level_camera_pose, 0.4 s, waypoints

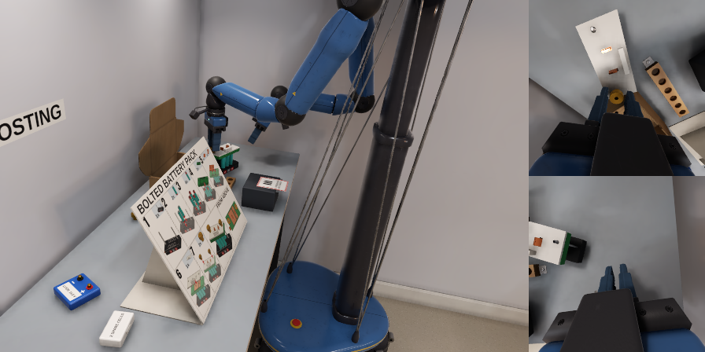R 4 560 1494, -42 91 6, 14 0 99, 13. L -139 536 1324, 0 100 0, 47 0 -88, 31. Base. Camera 652, 4 44 90, 100 -10 0
R501640624458591506514500599013 L465634581500600500547500412031 B500500500

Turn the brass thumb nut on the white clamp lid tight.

R501640624458590506515500599013 L465634581500600500599500483031 B500501500
